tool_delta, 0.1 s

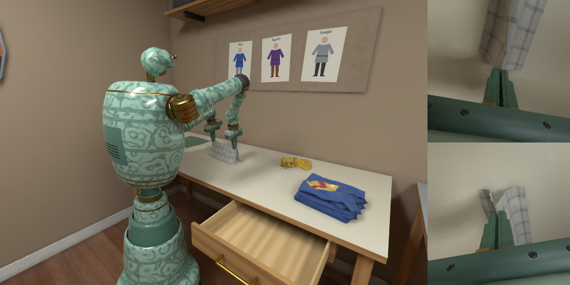R 132 409 1256, 9 99 7, -80 11 -59, 2. L -6 412 1439, 10 99 6, -79 11 -60, 2. Base. Camera 1320, 0 29 96, 100 1 0

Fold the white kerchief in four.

R504492469507500495499 L504503468506499494498 B500500500
